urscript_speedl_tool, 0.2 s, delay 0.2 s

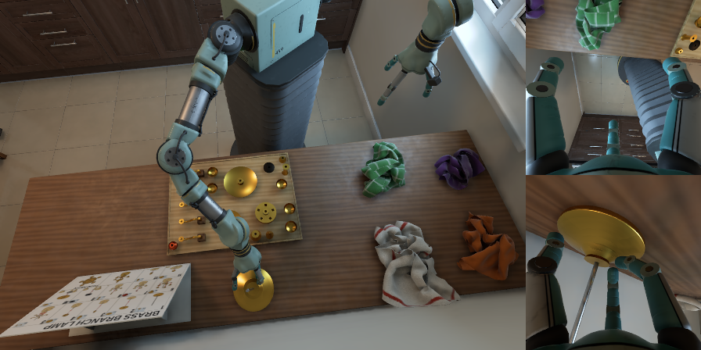R -44 966 16, 26 79 -56, 94 -9 32, 55, tips 0 -82 147, 10 6 147, -11 5 147. L 401 614 553, 0 100 0, -75 0 -66, 142, tips 0 82 147, 71 -41 147, -71 -41 147. Base. Camera 1010, -2 92 39, 100 2 0

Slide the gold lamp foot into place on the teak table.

speedl(in_tool([-0.007, 0.041, -0.026, -0.04, 0.22, -0.23]), a=5) # right
rq_move(152) # right
set_thumb([0.000, 0.000, 0.000]) # right
set_index([0.000, 0.000, 0.000]) # right
set_middle([0.000, 0.000, 0.000]) # right
speedl(in_tool([0.000, 0.000, 0.000, 0.00, 0.00, 0.00]), a=5) # left
rq_move(0) # left
set_thumb([0.000, 0.000, 0.000]) # left
set_index([0.000, 0.000, 0.000]) # left
set_middle([0.000, 0.000, 0.000]) # left
set_base([0.000, 0.000, 0.00])
